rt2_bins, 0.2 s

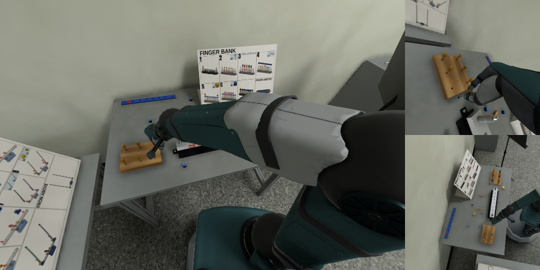R 333 372 918, 0 0 -100, 62 79 0, 0, tips 15 36 124, 16 59 125, 6 44 66. Base. Head 5 53. Camera 14 179 1424, 61 5 -79, 8 -100 0

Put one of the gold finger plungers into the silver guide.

0 136 95 137 128 128 112 255 128 129 127 128 127 127 128 128 128 128 128 128 128 128
